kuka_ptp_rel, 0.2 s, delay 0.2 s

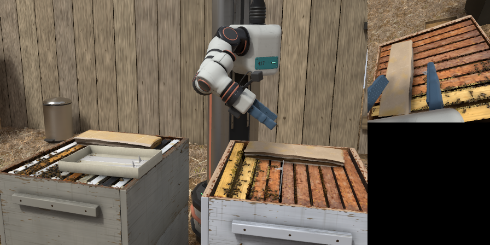R joints 41 41 70 79 -85 125, 574 -334 731, 54 60 -59, 76 -65 2, 96. Torso joints 517. Camera 1416 -1017 987, -87 43 -23, 45 90 0

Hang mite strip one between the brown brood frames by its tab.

END
